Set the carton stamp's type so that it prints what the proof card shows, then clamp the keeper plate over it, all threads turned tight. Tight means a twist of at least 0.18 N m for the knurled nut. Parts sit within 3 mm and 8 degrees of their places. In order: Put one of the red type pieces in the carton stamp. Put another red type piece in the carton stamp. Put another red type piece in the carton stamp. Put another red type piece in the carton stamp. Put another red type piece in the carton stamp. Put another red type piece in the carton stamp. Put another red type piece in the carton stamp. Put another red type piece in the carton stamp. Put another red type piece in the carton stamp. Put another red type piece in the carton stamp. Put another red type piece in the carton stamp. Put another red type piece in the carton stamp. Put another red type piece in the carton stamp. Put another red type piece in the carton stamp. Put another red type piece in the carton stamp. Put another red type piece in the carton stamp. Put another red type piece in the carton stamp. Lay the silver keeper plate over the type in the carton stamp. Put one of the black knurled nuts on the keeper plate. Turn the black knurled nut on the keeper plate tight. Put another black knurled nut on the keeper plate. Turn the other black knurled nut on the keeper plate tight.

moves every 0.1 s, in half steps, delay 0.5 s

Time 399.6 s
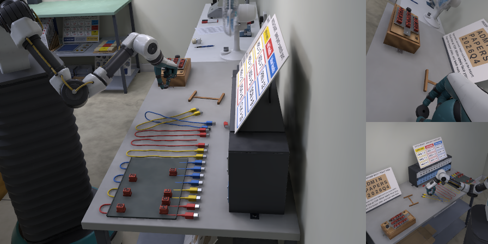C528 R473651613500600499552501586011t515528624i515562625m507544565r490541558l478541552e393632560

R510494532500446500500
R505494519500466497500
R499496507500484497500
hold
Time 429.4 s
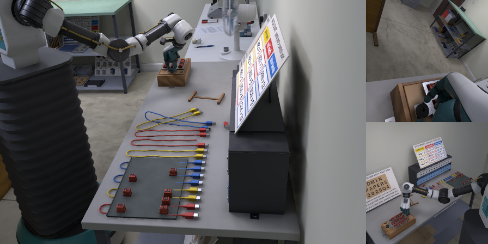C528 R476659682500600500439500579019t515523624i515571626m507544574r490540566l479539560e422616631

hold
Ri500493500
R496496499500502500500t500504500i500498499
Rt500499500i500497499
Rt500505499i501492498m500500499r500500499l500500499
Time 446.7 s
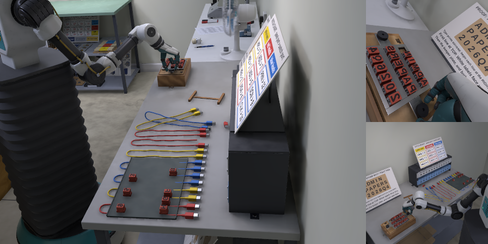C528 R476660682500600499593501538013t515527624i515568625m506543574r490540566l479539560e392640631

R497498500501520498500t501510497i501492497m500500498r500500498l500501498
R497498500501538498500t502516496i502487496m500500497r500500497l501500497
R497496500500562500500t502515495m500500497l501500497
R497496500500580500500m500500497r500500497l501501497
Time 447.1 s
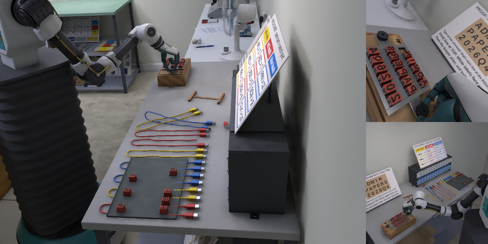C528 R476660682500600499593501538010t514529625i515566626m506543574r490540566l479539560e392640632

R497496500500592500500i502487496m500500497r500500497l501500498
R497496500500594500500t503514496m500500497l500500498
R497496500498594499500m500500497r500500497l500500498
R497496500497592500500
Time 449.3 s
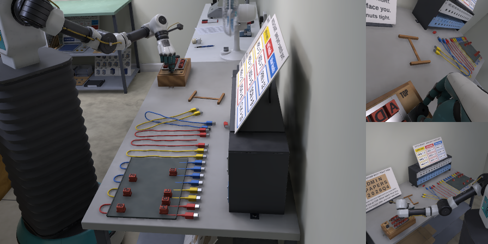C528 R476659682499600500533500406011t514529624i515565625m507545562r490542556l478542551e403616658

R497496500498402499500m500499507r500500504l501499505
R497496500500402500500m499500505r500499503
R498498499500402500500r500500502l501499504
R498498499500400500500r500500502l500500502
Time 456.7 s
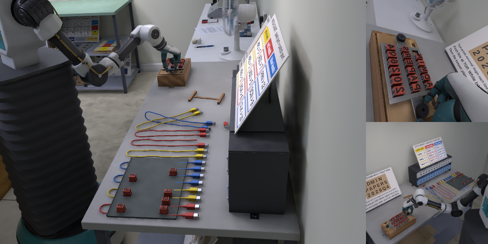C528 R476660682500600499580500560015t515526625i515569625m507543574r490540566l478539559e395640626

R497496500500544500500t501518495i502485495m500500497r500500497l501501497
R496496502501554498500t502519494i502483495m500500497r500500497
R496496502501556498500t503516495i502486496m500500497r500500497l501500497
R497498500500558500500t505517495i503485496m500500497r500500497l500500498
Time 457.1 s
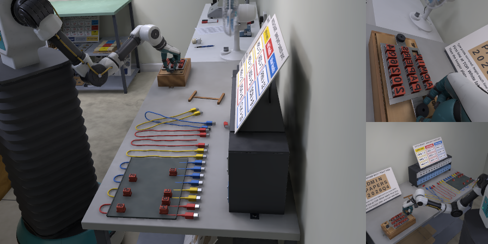C528 R476660682500600499580500559012t515528624i515566626m507543574r490540566l478539559e395640627

R498498499499558502500t505514496i502488496m500500497r500500497l500500498
R497504500499558502500t502507499i500494499m500500497r500500497l500500498
R496504499497558500500t503507498i500494498m500500497r500501498l500501498
R496504499497558500500t504508498i500493498
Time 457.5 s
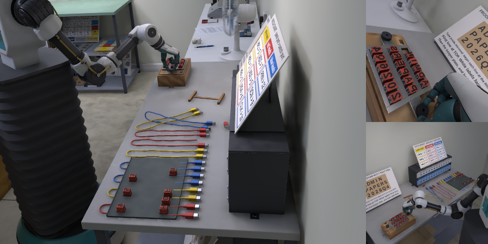C528 R476660682500600500593500538009t513530624i515564625m507544571r490540564l479540557e392640631

R496506499499554502500t505510497i501492497m500501498r499501499l500501499
R496506499499536502500t505511497i501491497r499501498
R494506500t506512496i501490496l500501499
hold
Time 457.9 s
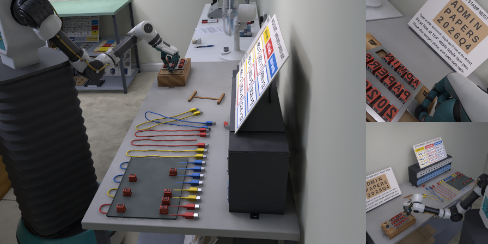C528 R476659682500600501600500493000t512536623i516559624m507544567r491540560l479540554e390636641

Rt507512496i502489496m500500499r500501499
hold
R494506500500512503500
R496506502502534501500
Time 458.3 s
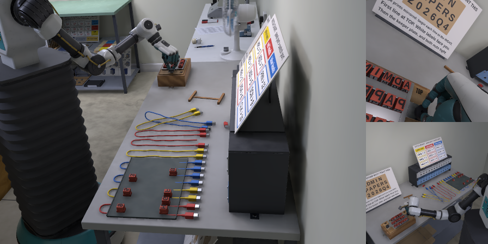C528 R476658682501600500593500464000t510536623i517559624m507545565r490541558l478541552e391634646

R496506502502540501500
R496504502499524502500
hold
hold
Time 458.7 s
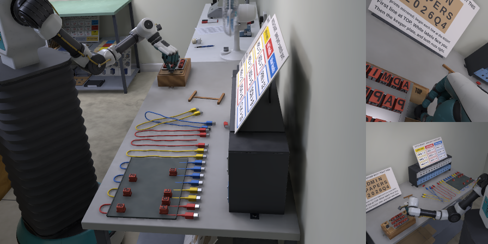C528 R476658682500600500592500460000t510536623i517559624m507545564r490542557l478542552e391633646

R496502502m500500499r500501499l500500499
R496498502t508506498i500495498m500500502r500500501l501499501
R496498502502498501500t508495501i499505501m500499507r500499504l501497503
R496498502502496501500t507488502i498512502m499500508r500498508l501498507
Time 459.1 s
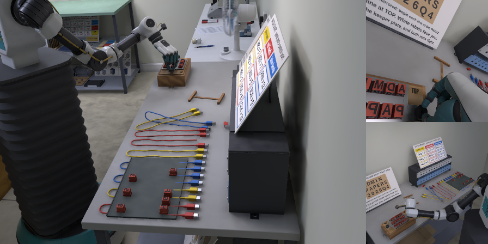C528 R476659682501600499583499444000t507537622i518558623m507545563r490542557l478542552e393630649

R496498502502482501500t506486502i498513502
R497498500500464500500t502487502i498509501m500501503r500499505l500500504
R498496499500442500500t501495500i499503500m500500502r500500502
R497496497500424500500t499500500l500500501
R497496497500414500500t499502500i500499500m500499501
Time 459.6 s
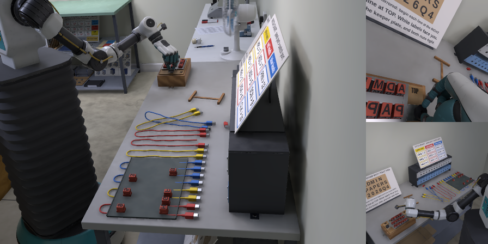C528 R476658682500600500584500445002t513535623i517560624m507544568r490541559l479540554e393630649

R497496500500414500500m500499501
R497496500501414498500
R497496500501416498500m500500501
R498500499500428500500
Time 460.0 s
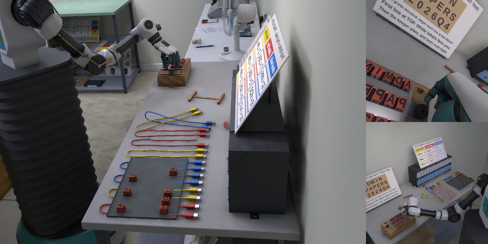C528 R476659682499600500598501480021t516522624i515571625m506544573r490540566l479539559e390635643

R498504499500448500500
R497504500502472501500
hold
hold
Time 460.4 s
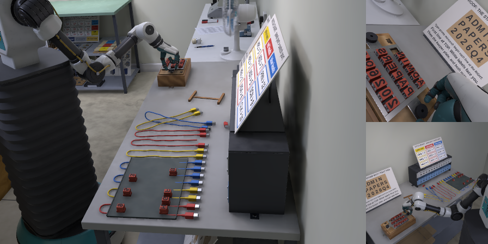C528 R476659682500600500595500532019t515523624i515570625m506543573r490540566l479539559e391639635

hold
R497496500t500505500i500495500
hold
Rt500505500i500495500
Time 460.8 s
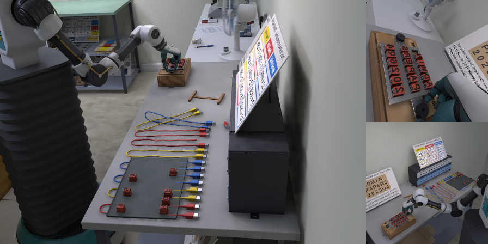C528 R476660682500600500580500560019t515523625i515570625m506544574r490540566l479539559e395640626

Rt500505500i499500500
R497496500500502500500t500503499i500496499
R497496500500506500500t501508498i501491498m500500498r500500498l500500499
R497496500498524499500t501509497i502490497m500500497r500500497l500500497
R497496500498544499500i501491498m500500497r500500497l501500497
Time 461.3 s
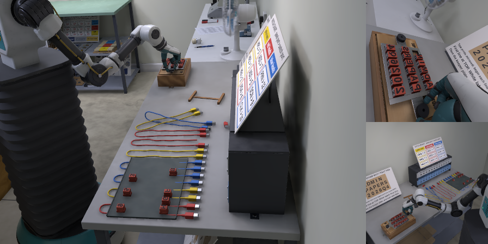C528 R476660682499600500580500560013t515527625i515567626m506544574r490540566l479539559e396640626

R496496502500554500500i501492498m500500497r500500497
R496496502501558498500t502511498i501491498m500500497r500500497l501501498
R497496500500558497500t504512497i501489497m500500497l500500498
R497496500498558499500t505514496i502487496m500500497r500500497l500500498
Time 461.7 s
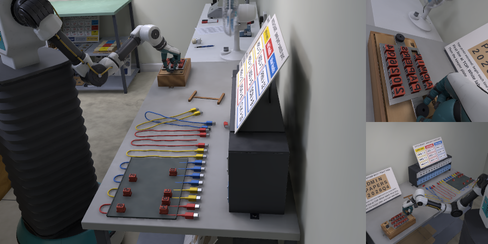C528 R476660682499600500584501555011t515529624i515565625m506544572r490540564l478539558e395640628

R497496500500558500500t506515496i502486496m500500497l500500498
R497498500500558500500t507516495i502485495m500500497r500501497l500501498
R497498500500558500500t508517495i502484495m500500497l500501498
R496498499497554500500t510517495m500501498
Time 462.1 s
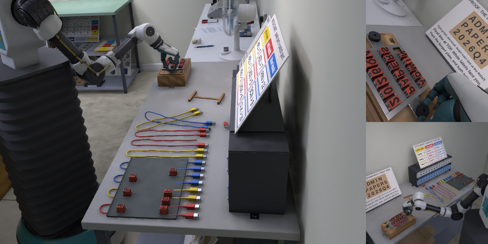C528 R476660682500600500598500518009t512530624i516564625m507544568r490540561l479540555e390639635

R496500499497536500500t511515496i501486496m500501498r500501499l500501499
Rt503509498m500501499
Rt503510497r499502500
Rt504512496i501489495
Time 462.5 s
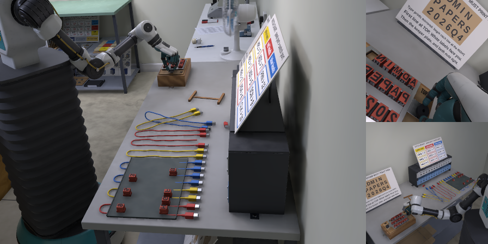C528 R476659683500600501598500478007t510531623i517563625m507544565r490541557l478541552e390636643

Ri501488495r500501500
Rt504510497i501490496m500500501
Rt504497500i500502500m500498504r500498503l501499503
Rt503483502i499515502m500499509r500497505l501497505
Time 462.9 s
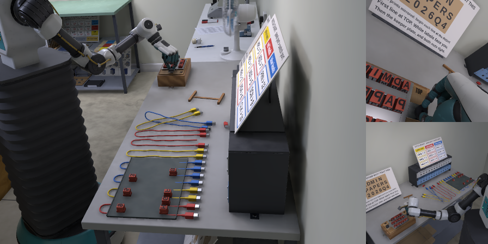C528 R476659682501600500593499463001t512536623i517559624m507545563r490543557l478542551e391633646

Rt503478502i499520502m500499506r500499504l500499504
Rt502476502i498522501r500500503l500499502
Rt501488500i499509500m499500504r500500502l500500502
Rt500497500i500502500r500500502
Rt500501500m500500503r500500502l500500502
R497484497t500502500i500499500r500500502
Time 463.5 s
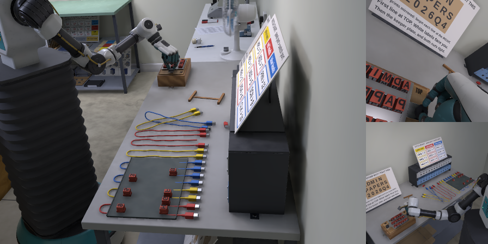C528 R476659682500600499593500463019t515524624i516571626m507543570r490541561l479539556e391633646

R495464493r500500502l501500502
R488446480
R478440461r500499501
R466442440
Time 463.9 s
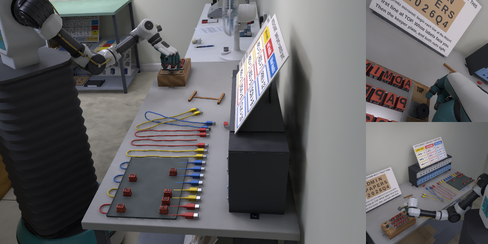C528 R476660682500600499593500463034t515513624i515580626m506543574r490541564l478539558e390634646

R458440423
R454440415
R455442417
R463452432
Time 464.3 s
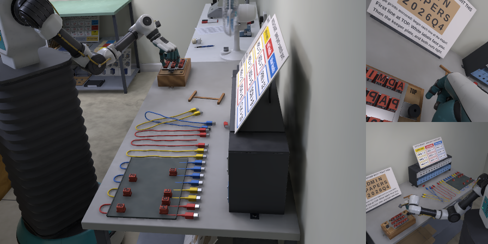C528 R474651678500600500593500463033t515514624i515580626m506543574r490541566l479539560e390634645

R473466454
R485480474
R492490491
hold
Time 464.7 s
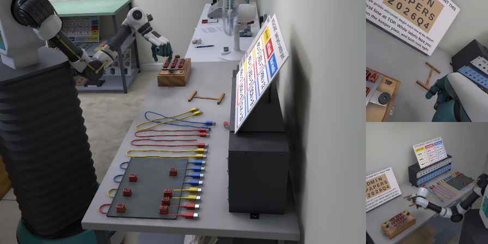C528 R466640662500600500593500463032t515514624i515580626m506543574r490540566l479539560e388639637

R497496500500500500500
hold
hold
hold
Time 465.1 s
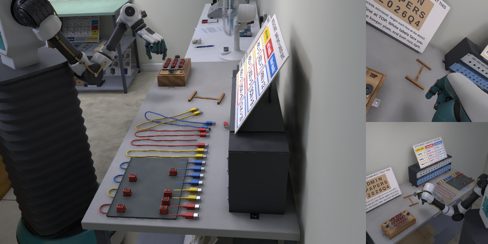C528 R462636656500600500593500463032t515514624i515580626m506543574r490540566l479539560e389640633

hold
hold
hold
hold
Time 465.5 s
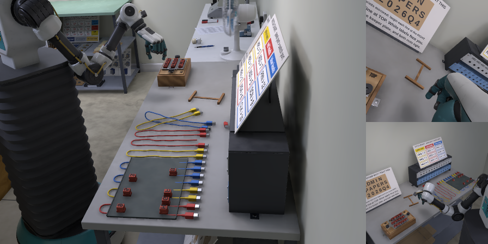C528 R462636656500600500593500463032t515514624i515580626m506543574r490540566l479539560e389640633

hold
hold
hold
hold
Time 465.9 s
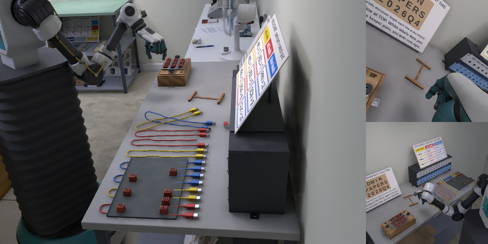C528 R462636656500600500593500463032t515514624i515580626m506543574r490540566l479539560e389640633

done
